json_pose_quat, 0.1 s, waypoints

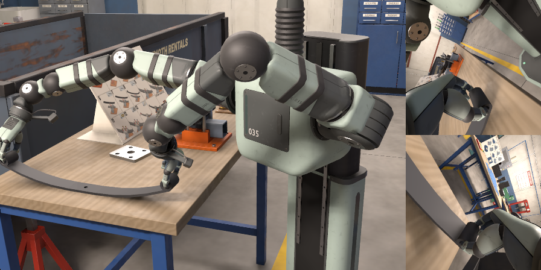R 531 -637 864, 15 -19 -97, 87 49 4, 14, tips 13 20 103, 13 56 104, 5 36 59, -9 34 53. L 280 -188 866, 8 -23 -97, 88 47 -4, 21, tips 13 -15 105, 13 -62 105, 5 -36 62, -8 -34 55. Base. Camera 923 742 1388, -59 -73 -34, -77 64 -3
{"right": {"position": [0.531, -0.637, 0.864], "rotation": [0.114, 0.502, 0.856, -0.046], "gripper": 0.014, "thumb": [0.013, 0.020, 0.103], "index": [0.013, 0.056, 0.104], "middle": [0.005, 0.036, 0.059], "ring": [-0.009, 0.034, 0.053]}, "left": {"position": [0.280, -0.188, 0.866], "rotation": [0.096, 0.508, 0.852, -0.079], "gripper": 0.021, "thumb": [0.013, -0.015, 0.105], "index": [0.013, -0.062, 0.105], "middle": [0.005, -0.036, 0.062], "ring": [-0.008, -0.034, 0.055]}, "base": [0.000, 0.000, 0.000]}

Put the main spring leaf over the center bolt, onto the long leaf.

{"right": {"position": [0.530, -0.637, 0.867], "rotation": [0.115, 0.499, 0.858, -0.042], "gripper": 0.000, "thumb": [0.015, 0.042, 0.097], "index": [0.016, 0.037, 0.098], "middle": [0.005, 0.036, 0.056], "ring": [-0.009, 0.034, 0.051]}, "left": {"position": [0.280, -0.188, 0.868], "rotation": [0.097, 0.508, 0.852, -0.079], "gripper": 0.000, "thumb": [0.015, -0.041, 0.097], "index": [0.016, -0.035, 0.097], "middle": [0.005, -0.036, 0.059], "ring": [-0.008, -0.034, 0.052]}}
